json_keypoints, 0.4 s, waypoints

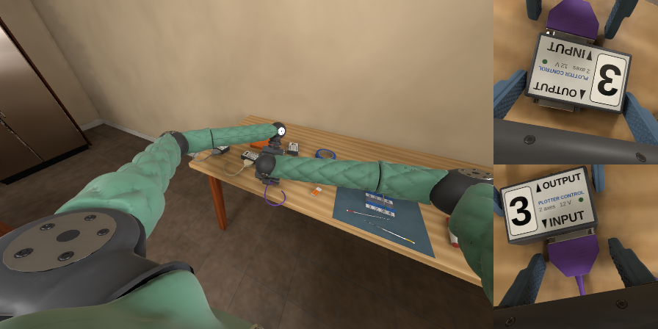R 685 270 21, 49 11 -87, 21 -98 0, 75. L 762 306 18, -49 -11 -87, -22 98 0, 110. Camera 138 52 610, 64 41 -64, 54 -84 0
{"right": {"points": [626.6, 256.5, 124.8, 675.0, 316.0, 21.0, 695.4, 223.2, 20.8]}, "left": {"points": [820.6, 318.6, 121.8, 748.1, 369.4, 17.9, 776.5, 242.5, 17.4]}}

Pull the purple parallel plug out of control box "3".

{"right": {"points": [628.3, 257.5, 121.1, 676.7, 317.1, 17.5, 697.2, 224.3, 17.1]}, "left": {"points": [821.0, 319.0, 120.8, 748.1, 369.8, 17.2, 775.4, 242.7, 17.2]}}
